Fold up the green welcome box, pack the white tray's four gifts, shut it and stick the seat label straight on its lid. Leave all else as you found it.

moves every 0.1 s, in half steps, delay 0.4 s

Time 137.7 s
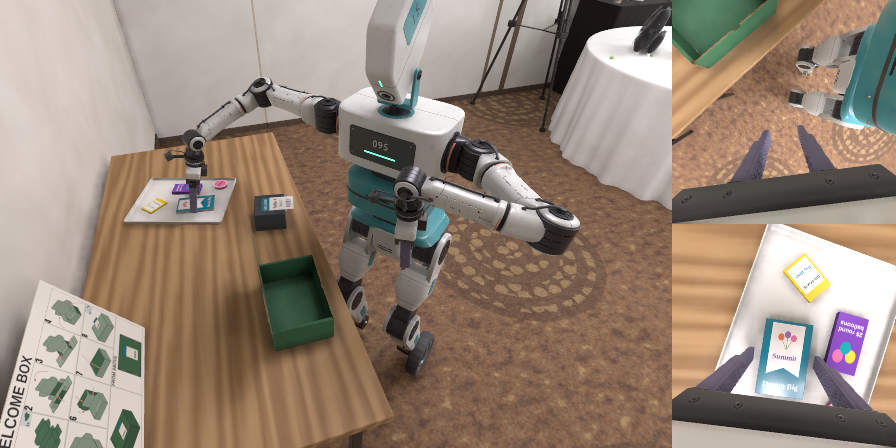C540 R364735554480598496483500599109e437641594 L549691437510599514524484596050e611635400

hold
hold
hold
hold
hold
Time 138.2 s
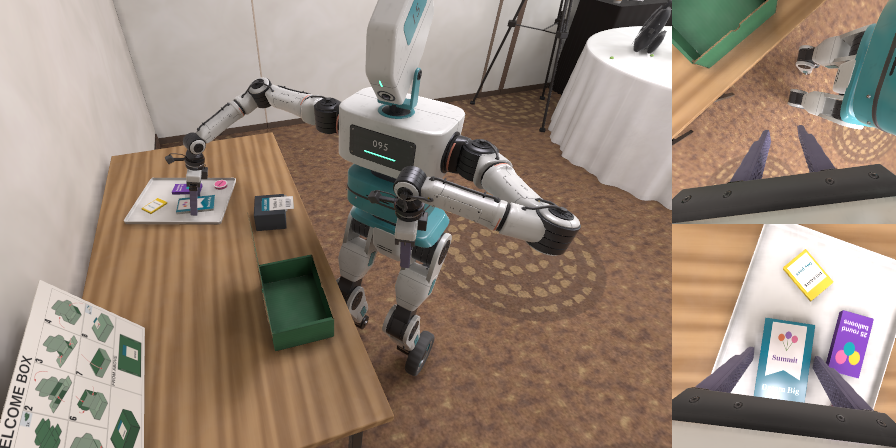C540 R364737554480598496483500599108e436641593 L549691437510598514524484596050e611635400

hold
hold
R500472500
R500442500
R506416496e519504520
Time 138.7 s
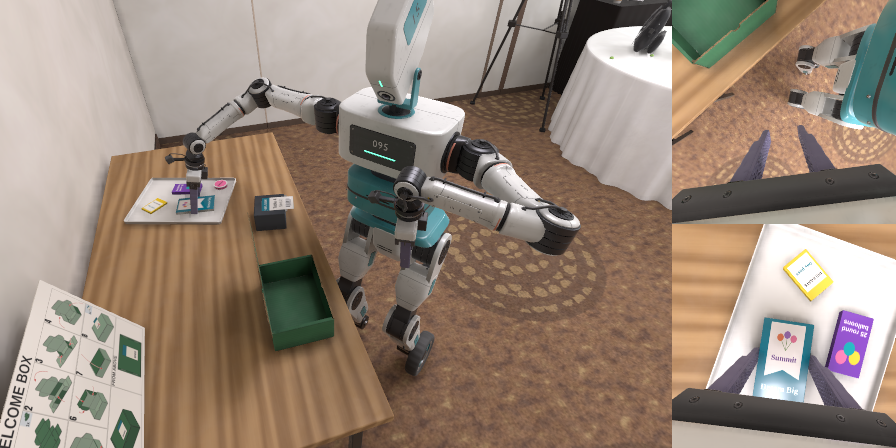C540 R364737554480598496483500599089e436641593 L549691437510598514524484596050e611635400

R513406491e517508519
R537420473504498497500
R564444455506498496500
R580468445507498495500
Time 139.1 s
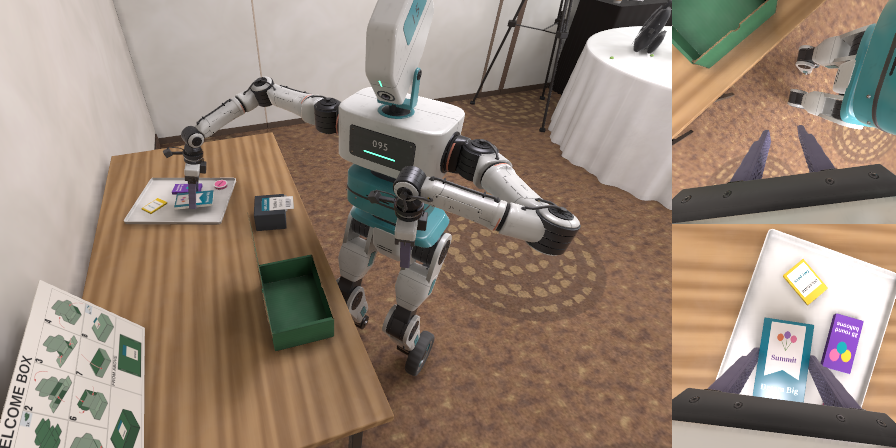C540 R364728554480598496483500599089e438641595 L549691437510598514524484596050e611635400

R587486440507498495500
R589494439505498494500
R589494439506496492500
R590494437506496492500
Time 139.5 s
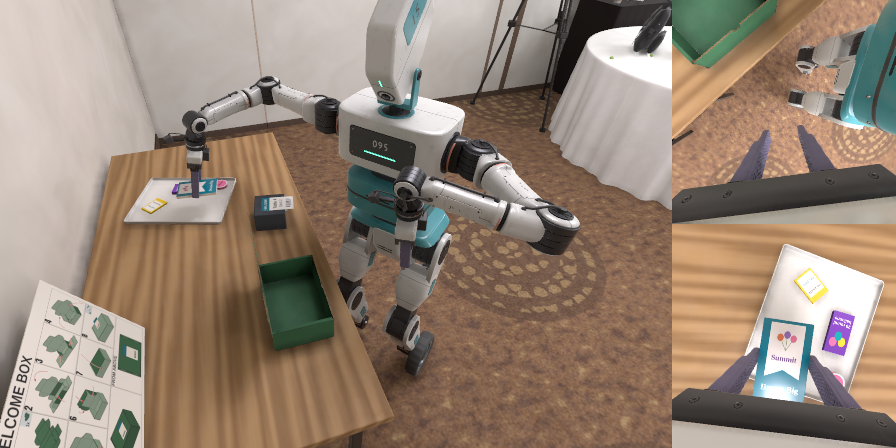C540 R375713547481598499482497598089e442641599 L549691437510598514524484596050e611635400

R591496440508498493500
R591494440507498495500
R589492439505498494500
R589494439506498492500
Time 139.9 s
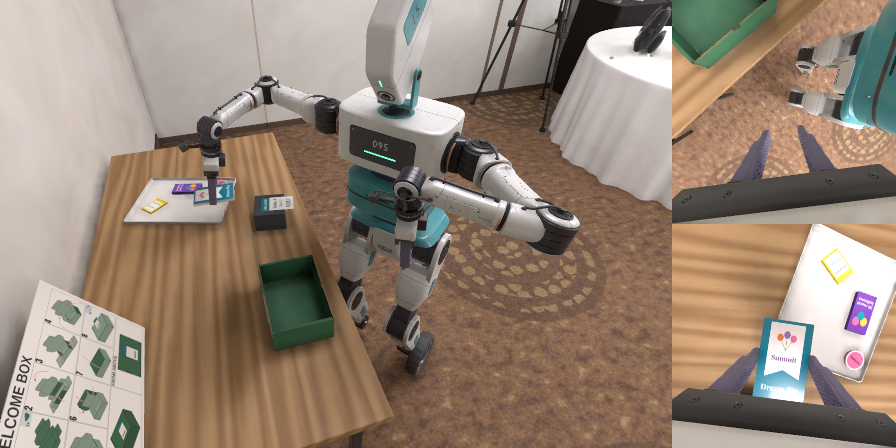C540 R394711533485599504480493598089e440640598 L549691437510598514524484596050e611635400

R589494439506498492500
R587494440507496495500
R589492440507496495500e460494417 Le499500502
R589492440505498494500e465490406
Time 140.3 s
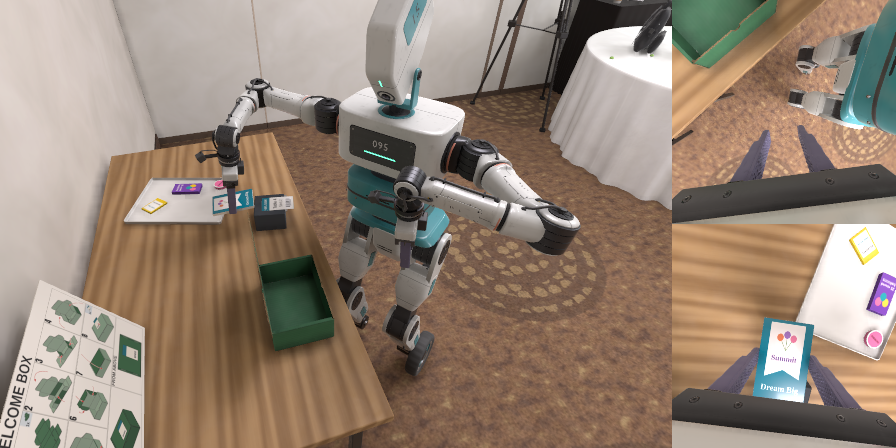C540 R414709520488599509478489597089e433640590 L549691437510598514524484596050e611635400

R587492440505498494500e471488399
R587494440505498494500e477494391
R584494436505498494500e486496387 Le502492501
R578498426502498496500
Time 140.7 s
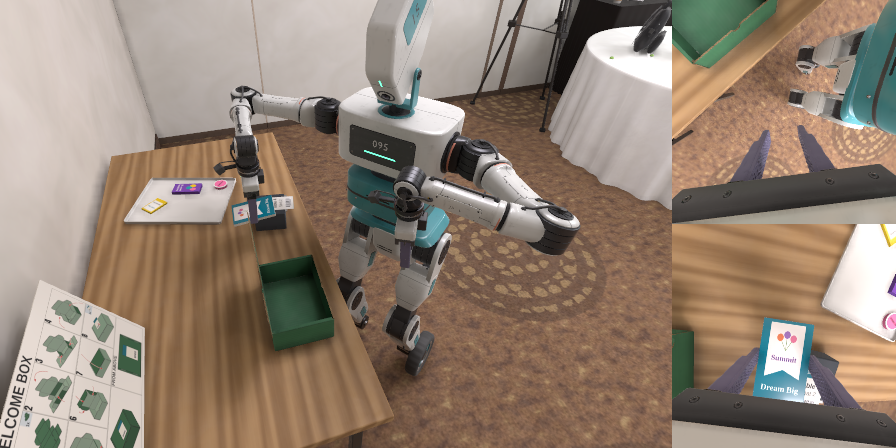C540 R433708506492599514476484596089e424640573 L549691437510598514524484596050e611635400

R567500417496498500500
R549506406489498504500
R531510398486498506500
R522512393483498507500
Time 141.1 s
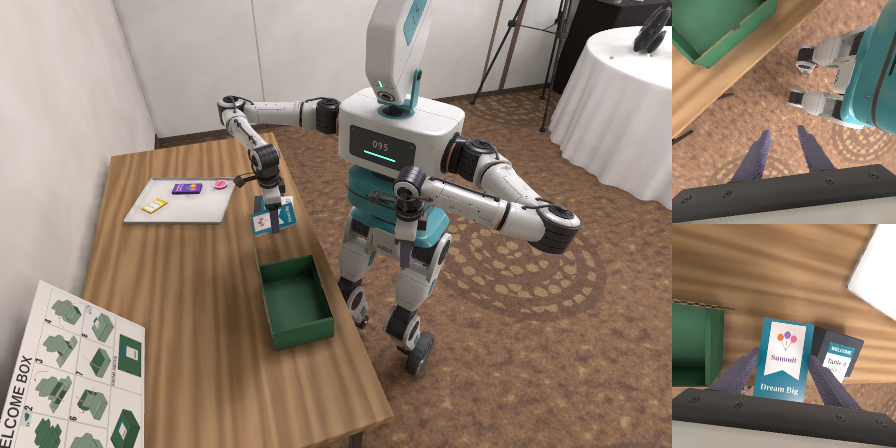C540 R452707492495598519474480594089e419638548 L549691437510599514524484596050e611634400

R517514391481498511500e527498420
R515514390481498513500e529498425
R514512392481498511500e534504430
R511510408482498509500e529506445
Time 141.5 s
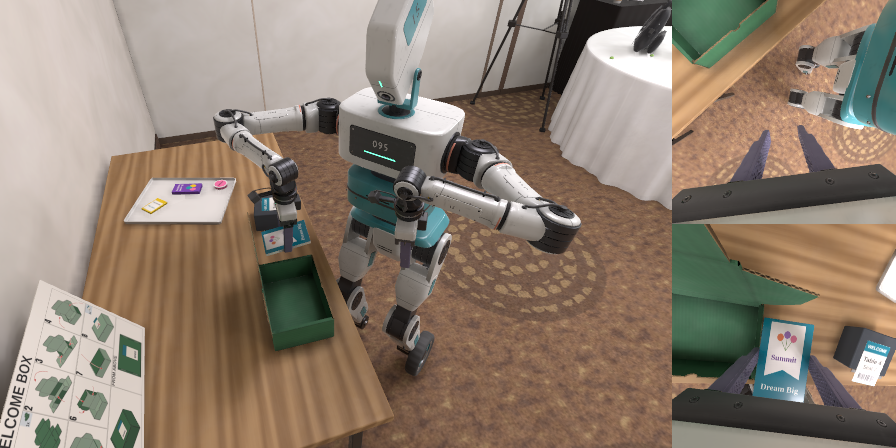C540 R462708471491599512473486595089e421638524 L549691437510599514524484596050e611634400

R508506428486498506500e523504462
R503502461491498505500e510500483
R499502488e501500498
Re500500500
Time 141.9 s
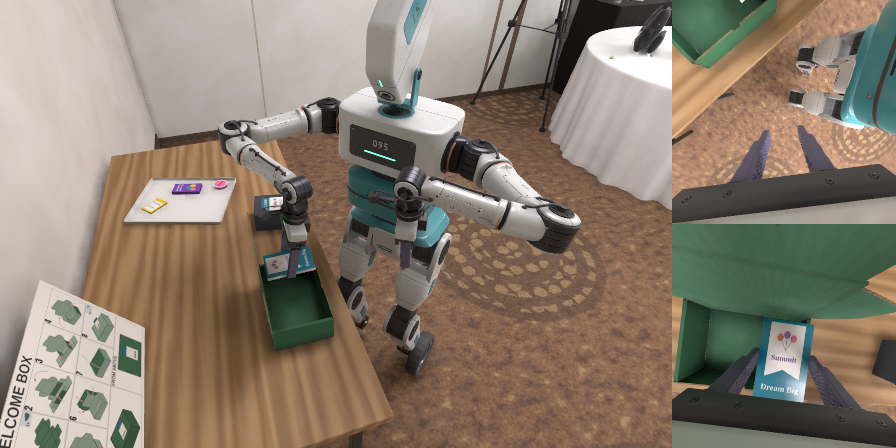C540 R466711447483598500473496596089e428639506 L549691437510598514524484596050e611634400

hold
R498506499
R497540501
R499578502
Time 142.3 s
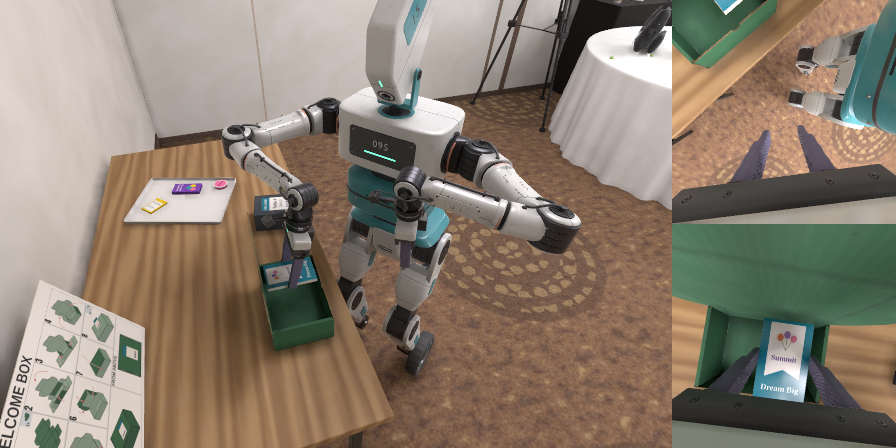C540 R467712440480598494472500596089e432639500 L549691437510598514524484596050e611634400

R499594502498502499500e506546496
R499590502e504540500
R499564502
R500536500500500500514
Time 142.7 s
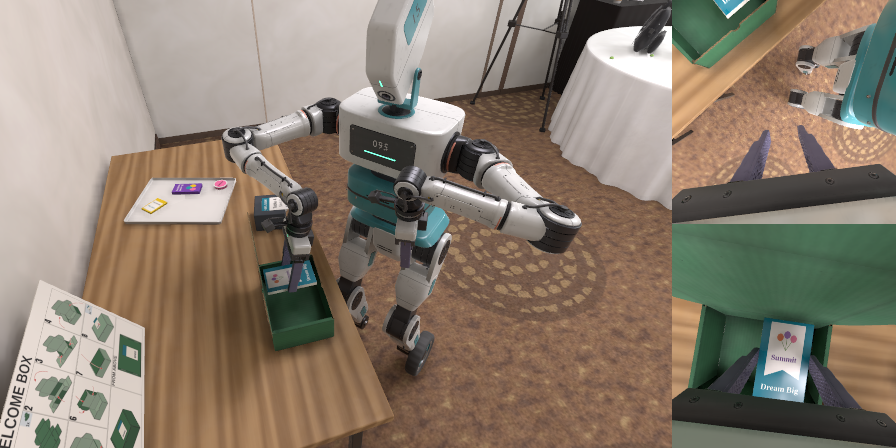C540 R467718440480598495472499596089e432642500 L549691437510599514524484596050e611634400

R500514500500500500513
R500502500
hold
R500500500
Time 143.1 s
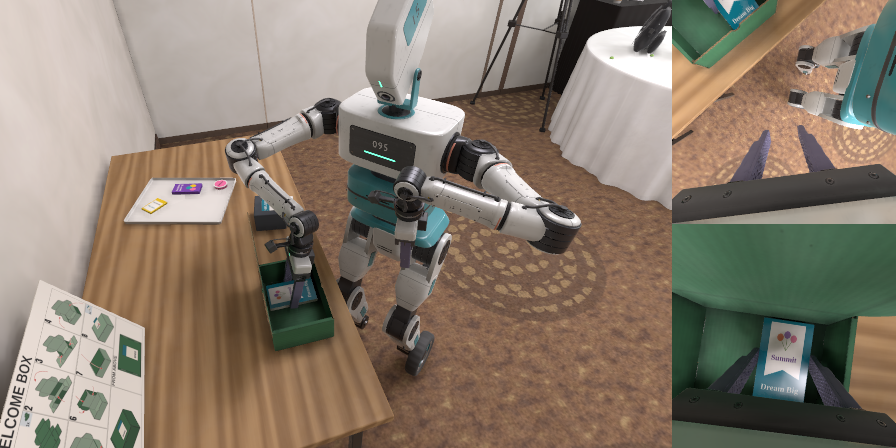C540 R467735441480598494473500596089e433651500 L549691437510598514524484596050e611634400

hold
hold
hold
hold
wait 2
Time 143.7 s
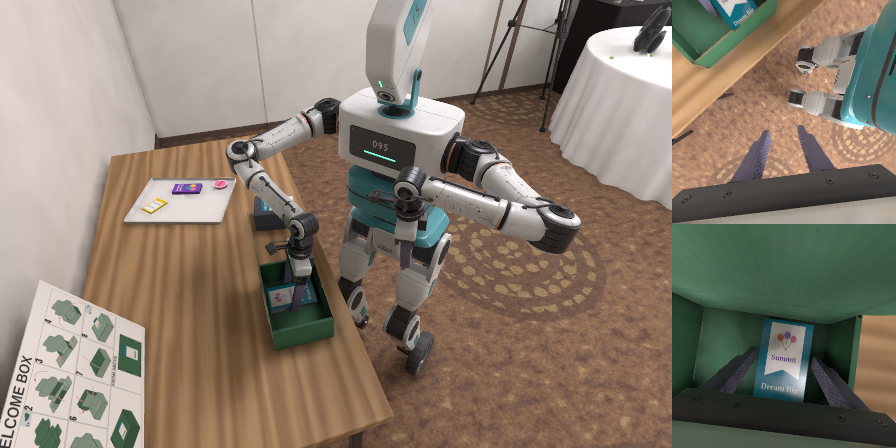C540 R467736441480598494473500596102e433652500 L549691437510598514524484596050e611634400

R500498500
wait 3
R499472502
R499442502
R499416502
R499404511503500499495e489448510
R495410538507500495500e482450524
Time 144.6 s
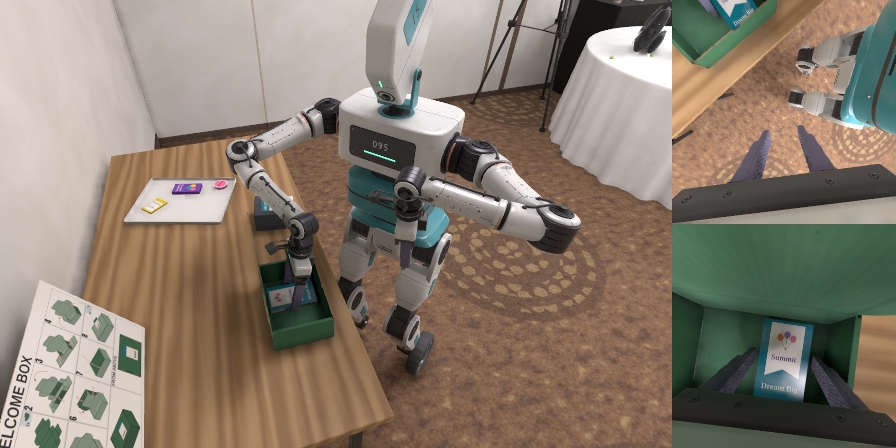C540 R467736441480598494473500596102e433652500 L549691437510598514524484596050e611634400

R489428568512502493488e474460545
R484456592515502492500
R483480605519502489482
R482490611519502487500
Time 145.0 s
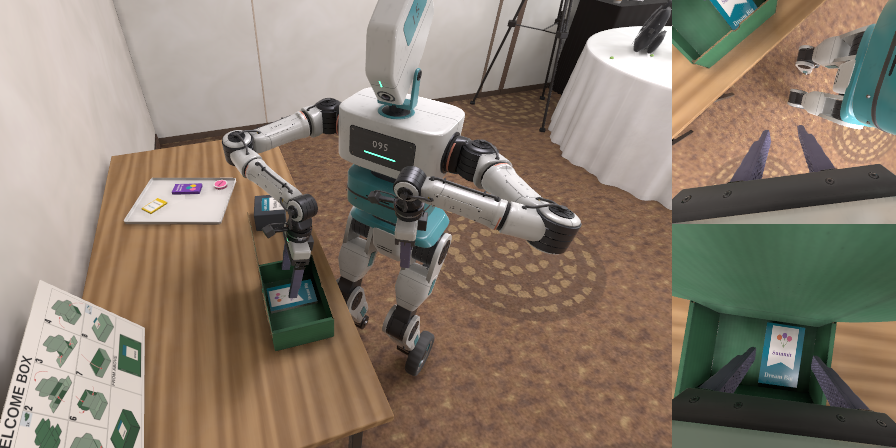C540 R466719442480598494473500596102e431643502 L549691437510598514524484596050e611634400

R481492613519502489494
R478494611518502491500
R469496607516504490500
R452498599512504494500
